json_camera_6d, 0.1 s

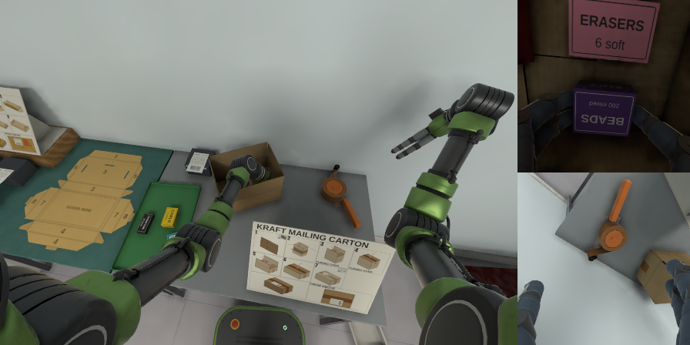R 496 -90 744, -35 43 83, -76 37 -52, 126, tips 0 -75 146, 12 74 147, -12 74 147. L 14 89 1015, 0 59 81, 95 -26 19, 55, tips 0 35 145, 12 -36 147, -12 -36 147. Base. Camera 907, 0 -59 -81
{"right": {"position": [0.496, -0.090, 0.744], "rotation": [0.538, 0.819, -0.199, -0.765, 0.375, -0.524], "gripper": 0.126, "thumb": [0.000, -0.075, 0.146], "index": [0.012, 0.074, 0.147], "middle": [-0.012, 0.074, 0.147]}, "left": {"position": [0.014, 0.089, 1.015], "rotation": [-0.321, -0.767, 0.555, 0.947, -0.263, 0.186], "gripper": 0.055, "thumb": [0.000, 0.035, 0.145], "index": [0.012, -0.036, 0.147], "middle": [-0.012, -0.036, 0.147]}, "base": [0.000, 0.000, 0.000]}

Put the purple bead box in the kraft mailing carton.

{"right": {"position": [0.496, -0.090, 0.744], "rotation": [0.538, 0.819, -0.200, -0.765, 0.375, -0.523], "gripper": 0.126, "thumb": [0.000, -0.076, 0.145], "index": [0.012, 0.074, 0.146], "middle": [-0.012, 0.074, 0.147]}, "left": {"position": [0.014, 0.086, 1.012], "rotation": [-0.321, -0.767, 0.555, 0.947, -0.263, 0.185], "gripper": 0.040, "thumb": [0.000, 0.033, 0.145], "index": [0.012, -0.034, 0.147], "middle": [-0.012, -0.034, 0.147]}, "base": [0.000, 0.000, 0.000]}
